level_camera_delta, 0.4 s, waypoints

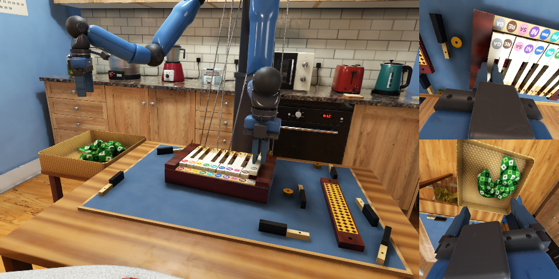R -465 174 1002, 0 100 0, -15 0 99, 94. L 154 304 703, 0 100 0, -94 0 33, 13. Base. Camera 401, 1 33 94, 100 -3 0

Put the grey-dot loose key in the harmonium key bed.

R500500500 L500508500500500500494 B500500500
